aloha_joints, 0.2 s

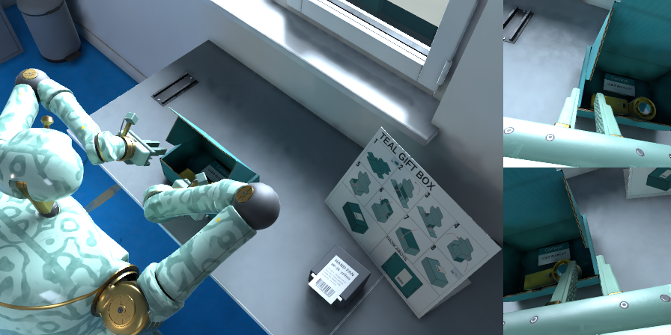R joints 134 21 -122 140 83 -104 166, 486 -111 159, 73 -9 -67, -12 -99 0, 29. L joints 106 42 -97 141 70 -108 131, 508 122 158, 73 -9 -68, -10 -99 2, 23. Torso joints 176. Base. Camera 30 -616 1261, 44 36 -82, 63 -78 0
[1.843, 0.733, -1.695, 2.460, 1.230, -1.877, 2.283, 0.21, 2.335, 0.358, -2.133, 2.447, 1.451, -1.818, 2.891, 0.26, 0.176, 0.000, 0.000, 0.000]

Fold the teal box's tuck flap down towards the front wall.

[1.899, 0.822, -1.646, 2.404, 1.413, -1.763, 2.082, 0.21, 2.404, 0.351, -2.055, 2.427, 1.554, -1.783, 2.759, 0.45, 0.176, 0.000, 0.000, 0.000]
